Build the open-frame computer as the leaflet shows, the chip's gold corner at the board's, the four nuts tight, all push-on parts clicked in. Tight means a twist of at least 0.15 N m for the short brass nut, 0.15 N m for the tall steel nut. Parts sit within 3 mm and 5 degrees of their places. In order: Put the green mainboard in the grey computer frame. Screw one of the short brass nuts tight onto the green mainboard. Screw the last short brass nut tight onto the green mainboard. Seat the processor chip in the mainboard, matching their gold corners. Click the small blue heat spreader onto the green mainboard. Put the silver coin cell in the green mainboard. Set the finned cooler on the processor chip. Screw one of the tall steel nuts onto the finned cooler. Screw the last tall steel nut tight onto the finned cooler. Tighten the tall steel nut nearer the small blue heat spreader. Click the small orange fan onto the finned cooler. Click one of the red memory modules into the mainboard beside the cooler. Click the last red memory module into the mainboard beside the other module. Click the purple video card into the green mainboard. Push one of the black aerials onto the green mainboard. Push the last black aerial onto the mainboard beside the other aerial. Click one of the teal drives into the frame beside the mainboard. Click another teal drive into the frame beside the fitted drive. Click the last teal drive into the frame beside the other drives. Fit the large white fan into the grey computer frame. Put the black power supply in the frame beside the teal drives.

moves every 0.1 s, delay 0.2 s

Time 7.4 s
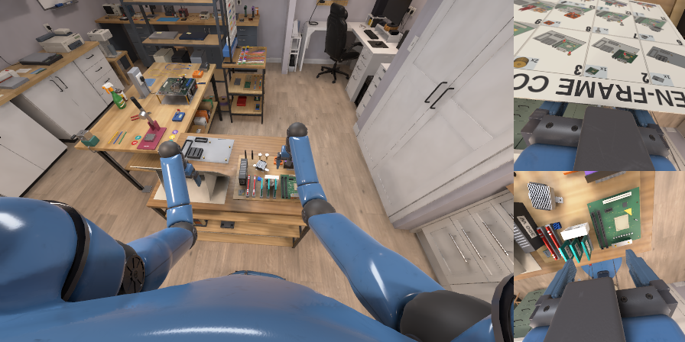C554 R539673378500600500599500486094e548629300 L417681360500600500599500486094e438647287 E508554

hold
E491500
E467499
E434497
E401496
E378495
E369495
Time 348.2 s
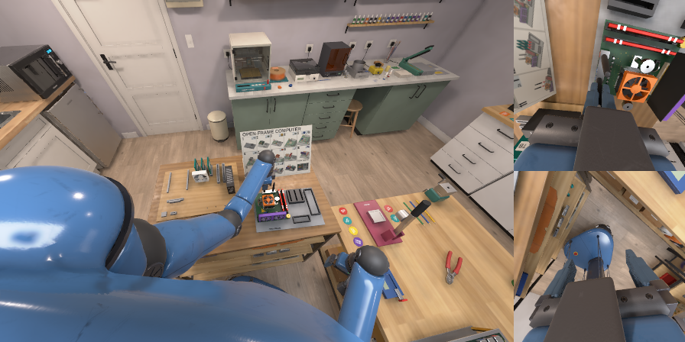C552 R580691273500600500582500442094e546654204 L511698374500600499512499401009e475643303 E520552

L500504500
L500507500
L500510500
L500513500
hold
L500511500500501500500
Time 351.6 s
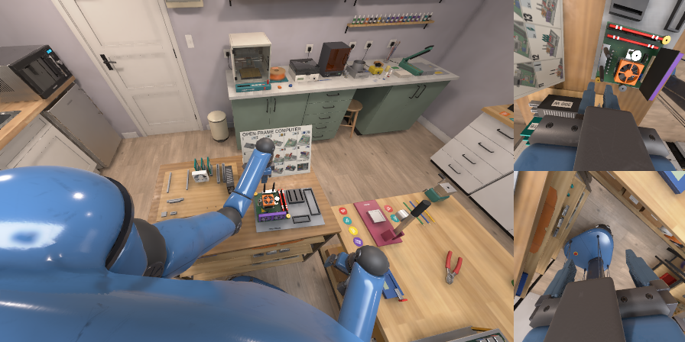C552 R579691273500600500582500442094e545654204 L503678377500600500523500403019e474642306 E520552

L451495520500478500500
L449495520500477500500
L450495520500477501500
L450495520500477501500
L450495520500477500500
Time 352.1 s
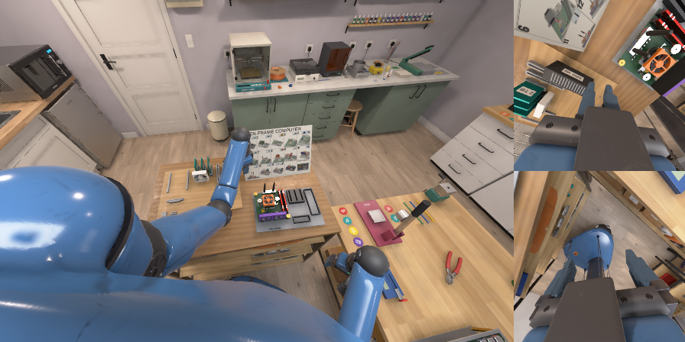C552 R580691273500600500582500442094e546654204 L479675387500600500558500419019e464640312 E520552

L450494520500477500500
L450495520500477501500
L450495521501478501500
L450494520501478500500
L450494520500477500500
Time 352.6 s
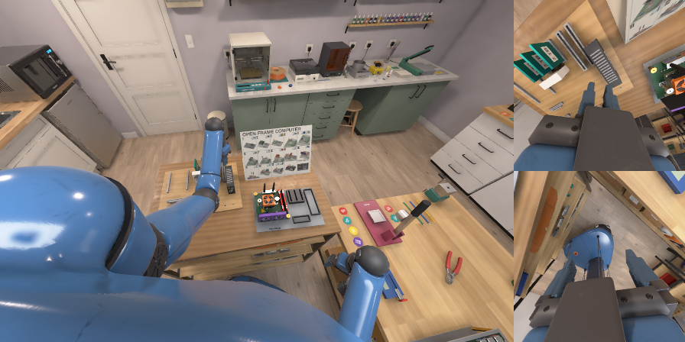C552 R580691273500600500582500442094e546654204 L448672399500600500590500456019e452633321 E520552

L451494520500477501500
L451494520500477501500
L451495520501477500500
L453495519501479500500
L459495517500482501500
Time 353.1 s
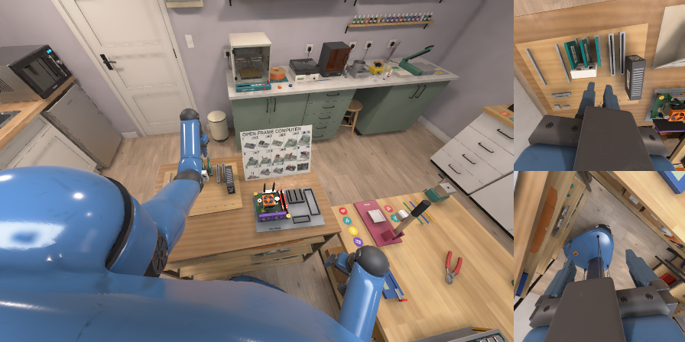C552 R579691273500600500582500442094e545654204 L423669409500600500600499495019e439620332 E520552

L471496512500487501500
L483497507501492500500
L492498504501496500500
hold
hold
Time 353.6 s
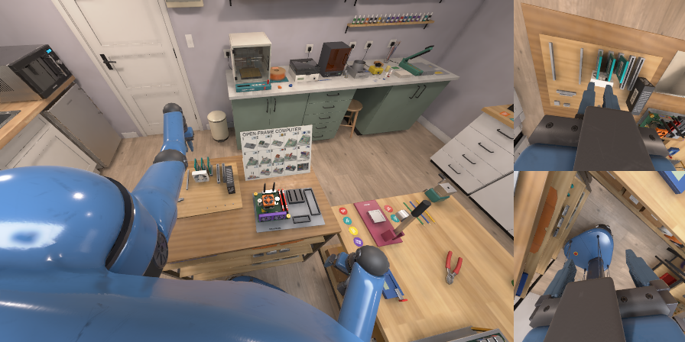C552 R580691273500600500582500442094e546654204 L408668415501600500598500518019e431606339 E520552

hold
hold
hold
R500502500 L501502499
R500508500e500507500 L501507499e501509499
R500515499e500516500 L500515500e500516500
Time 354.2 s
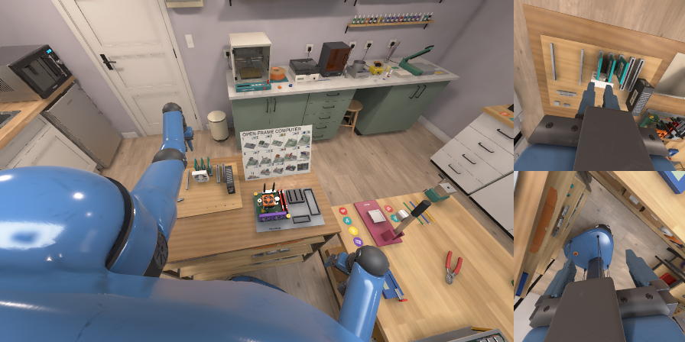C552 R580692273500600500582500442094e546654204 L408668415500600500598500518019e431606338 E520552

R500521499e500521500 L500522500e500520500
R500526500e499521499 L500526501e500520500
R500525500e500520499 L500524501e500520500
R500521500e500520500 L500520500e500520500
R500518500e500520500 L500518499e500520500
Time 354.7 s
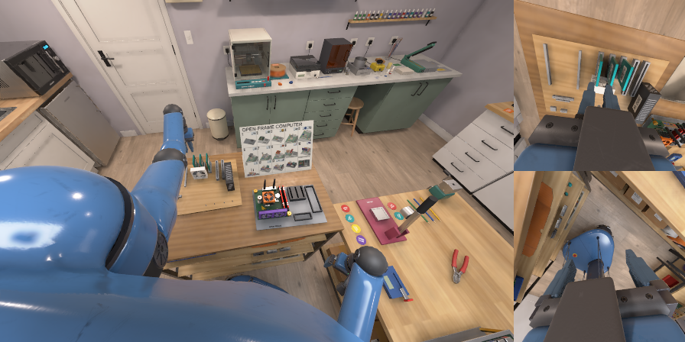C552 R580693273500600500582500442094e545653203 L408670415500600500598500517019e431606339 E520552

R500519500e500520500 L500519499e500520500
R500518500e500520500 L500518500e500520500
R500513500e501520502 L500513500e500521500
Re501512502 L500506500e500513500
hold
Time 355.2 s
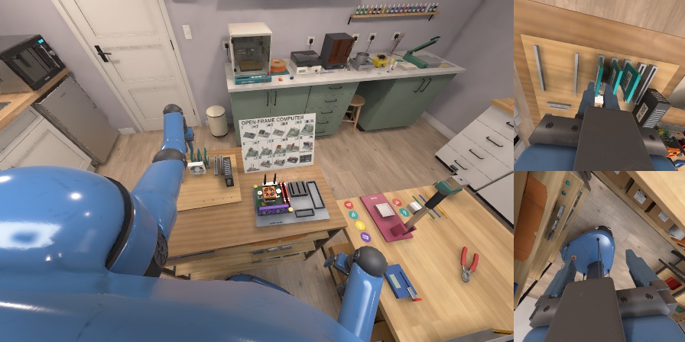C552 R579691273500600500582500442094e545653204 L408668415500600500598500517019e431605338 E520552

hold
hold
hold
L499505500
L499511499
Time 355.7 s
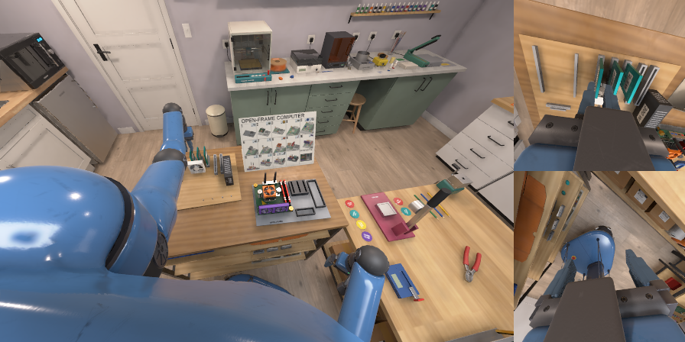C552 R580691273500600500582500442094e546654204 L408668415500600500598500517019e431606339 E520552

L499514499500499500500
L500516499
L500514500
L500511500
L500506500
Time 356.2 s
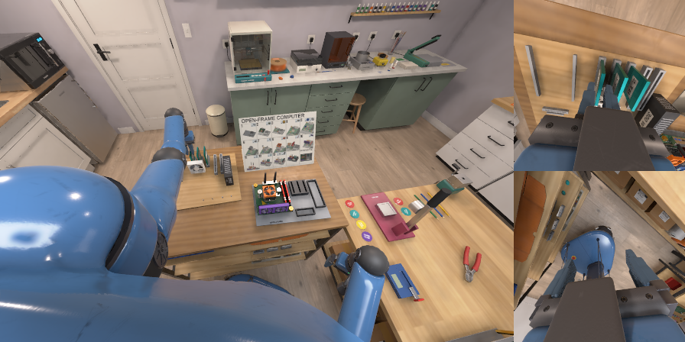C552 R580691273500600500582500442094e546654204 L408675415500600500598500518019e430605339 E520552

hold
hold
L500499500500500500481
hold
hold
hold
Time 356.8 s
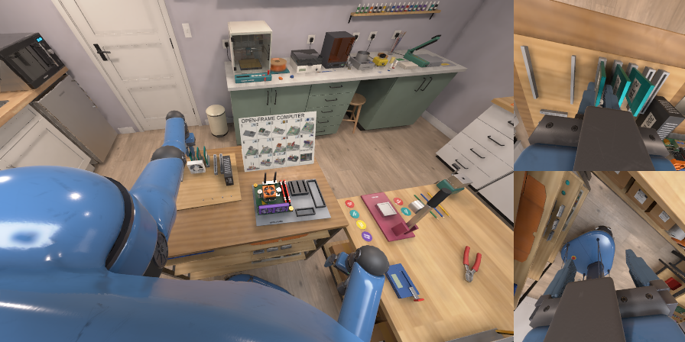C552 R580691273500600500582500442094e546654204 L408677415500600500598500518019e430604340 E520552

hold
L500500500
hold
hold
L500493500
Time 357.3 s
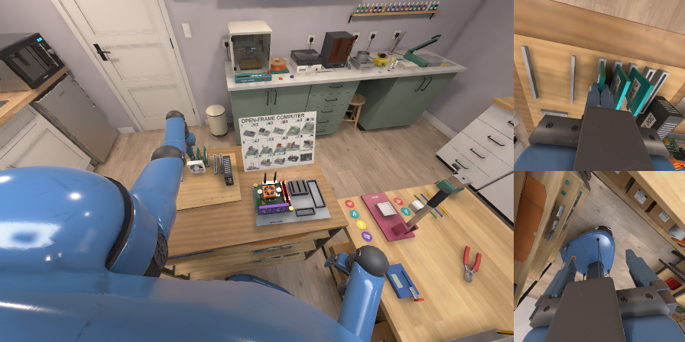C552 R580691273500600500582500442094e546654204 L408677415500600500598500518006e430604340 E520552

L500485500
L500475500
L500468500
L500465499
L500464499
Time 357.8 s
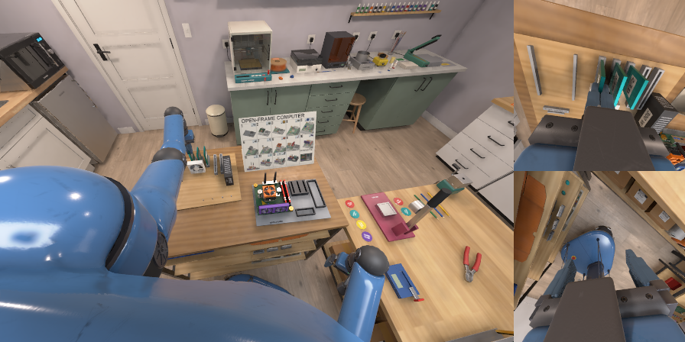C552 R580691273500600500582500442094e546654204 L408667415500600500598500518006e431606338 E520552

L501463500
L503465499
L509472497501500500500
L515480495502500501500
L522490494507501502500
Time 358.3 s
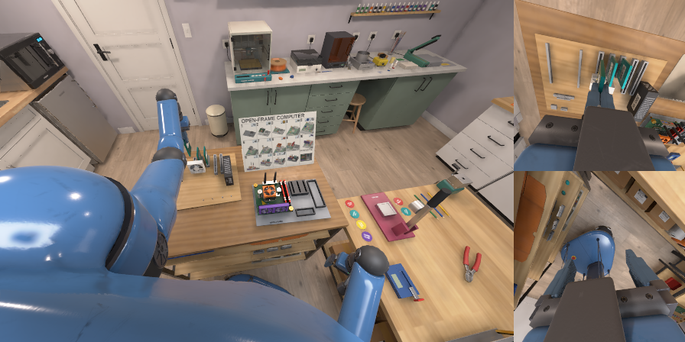C552 R580691273500600500582500442094e546654204 L410648414500600501598500518006e431606339 E520552

L529495494512501503500
L539498490513500502500
L547497487512501501500
L551498486511501500500
L553498485509501498500
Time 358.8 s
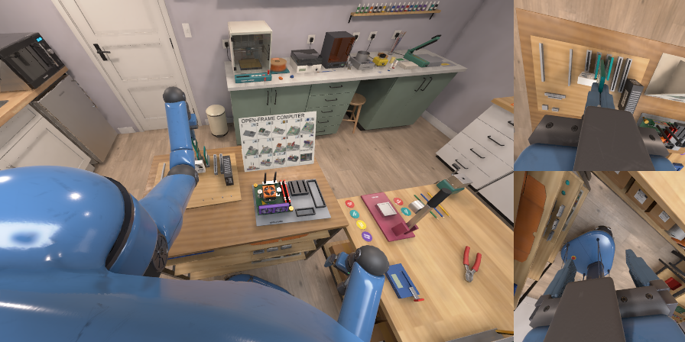C552 R580691273500600500582500442094e546654204 L429644410496598521599500517006e442625328 E520552

L553498485507501497500
L552498485506501497500
L552498485505502497500
L553497485504502496500
L553497484503501495500
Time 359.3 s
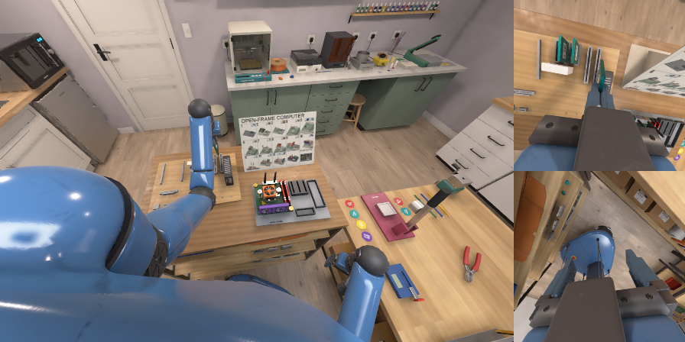C552 R580691273500600500582500442094e546654204 L458643401501594535599494514006e456636317 E520552

L553498484502501495500
L553498484501502496500
L553498483501502495500
L552498483500502495500
L552498483499502496500
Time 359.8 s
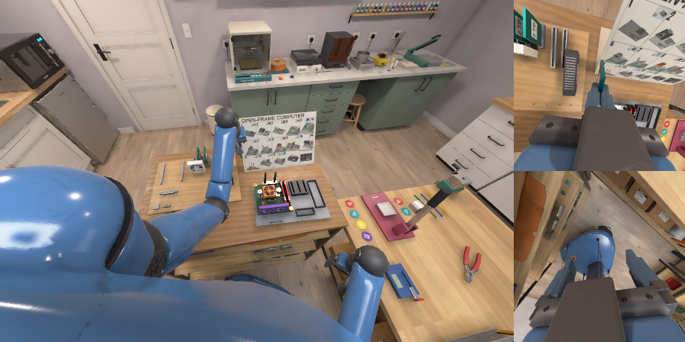C552 R580691273500600500582500442094e546654204 L485642393508592538598486512006e467640311 E520552

L552498483498502496500
L552499482498502496500
L551503482497502496500
L550510483495501497500
L546520483493501500500
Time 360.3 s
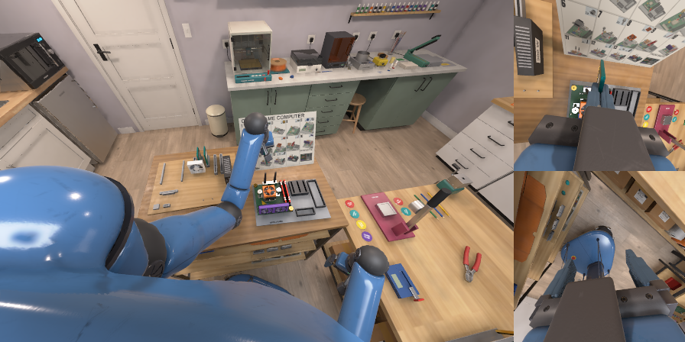C552 R579691273500600500582500442094e546654204 L514641383517592535597479509006e478639308 E520552

L541528484490502503500
L537533484487501505500
L534535484486501508500
L528532486487501509500
L523527489488500508500
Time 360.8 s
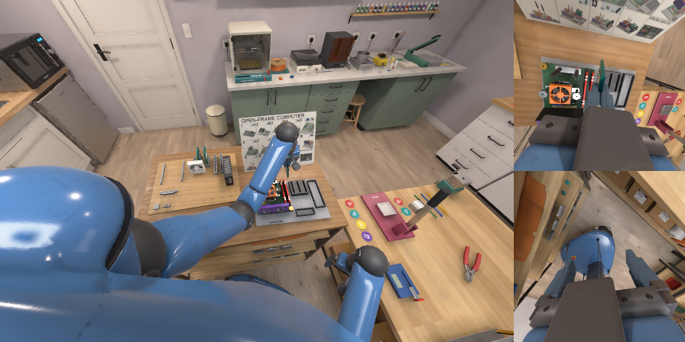C552 R580691273500600500582500442094e546654204 L540658373510598514599488511006e490634308 E520552

L514520493491500506500
L506512496495500503500
L501505498498500501500
hold
hold
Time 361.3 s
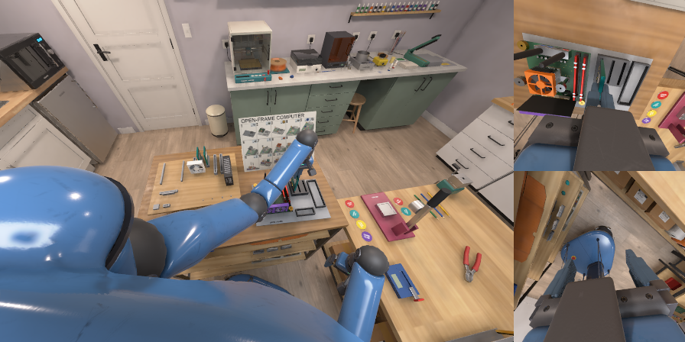C552 R579691273500600500582500442094e545654204 L547668370500600500599500512006e496628311 E520552

hold
L500503501
L500507501
L499506501
L499504500
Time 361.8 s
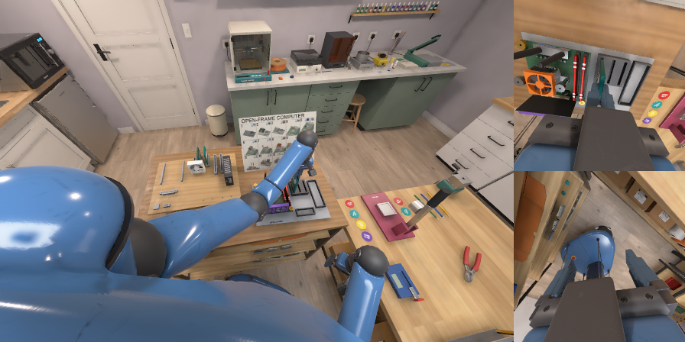C552 R579691273500600500582500442094e545654204 L547669370500600500599500512006e496628311 E520552

L500503500
L500503500
L500503500
L500504500
hold
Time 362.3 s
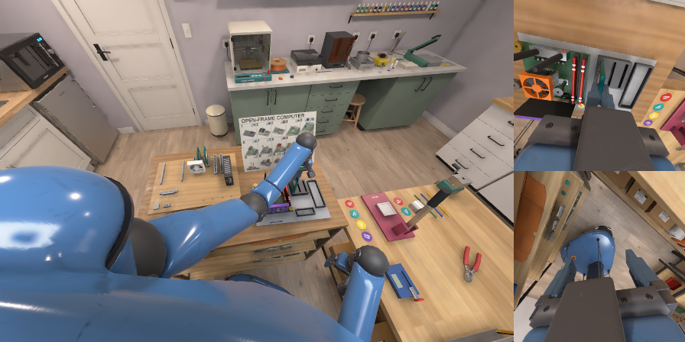C552 R579691273500600500582500442094e545654204 L547672370500600500599500512006e496629310 E520552

hold
hold
L500503500
L500507499
L500509499
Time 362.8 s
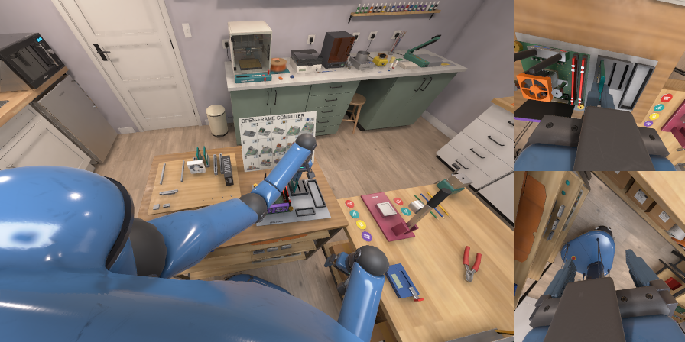C552 R579691273500600500582500442094e545654204 L547674370500600500599500512006e496629310 E520552

L500509500
L500508500
L499507500
L499510500
L499513500
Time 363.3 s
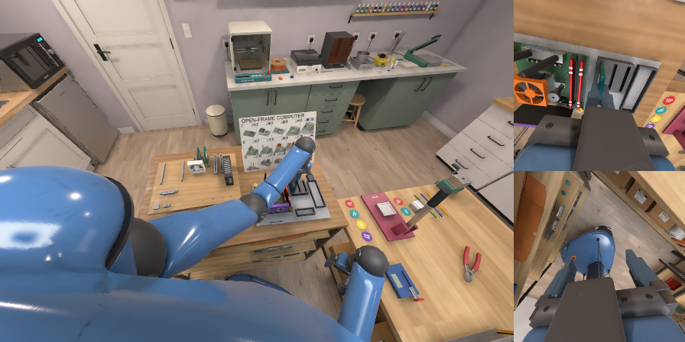C552 R580691274500600500582500442094e546654205 L547676371501600500599499512006e496629311 E520552

hold
hold
L499507500
L499501500
L499498500
L500495500
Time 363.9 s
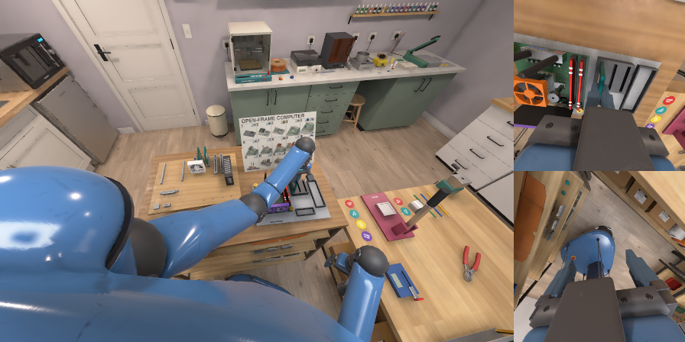C552 R580691274500600500582500442094e546654205 L547676370500600500599500512006e496629310 E520552

hold
L500494500
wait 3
L500498500
L499500500500500500511
L499501500
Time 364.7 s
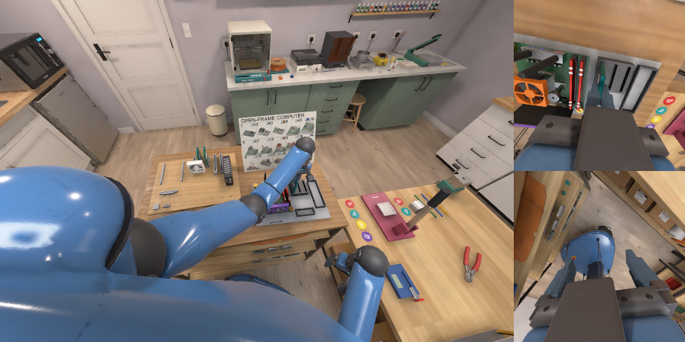C552 R579691273500600500582500442094e545654204 L547676370500600500599500512006e495629309 E520552

hold
hold
hold
hold
hold
